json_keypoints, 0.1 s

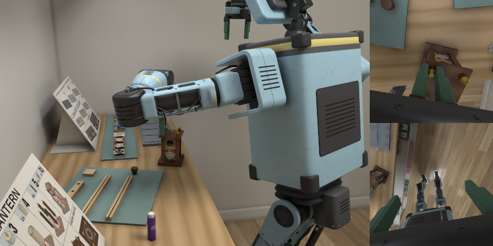R 417 -114 490, 0 0 -100, 0 -100 0, 110. L 383 300 140, 1 0 -100, 72 -69 1, 12. Base. Camera -634 963 578, 76 -57 -31, -60 -80 1
{"right": {"points": [416.9, -113.8, 609.7, 417.1, -48.7, 489.8, 417.0, -178.7, 489.7]}, "left": {"points": [382.4, 300.0, 260.5, 395.1, 289.0, 140.6, 371.8, 311.4, 140.4]}, "base": [0.0, 0.0, 0.000]}

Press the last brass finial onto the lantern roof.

{"right": {"points": [416.9, -113.3, 610.6, 417.2, -48.2, 490.7, 417.1, -178.2, 490.6]}, "left": {"points": [382.5, 299.9, 261.5, 390.8, 293.1, 141.5, 376.1, 307.2, 141.4]}, "base": [-0.1, 0.0, 0.000]}
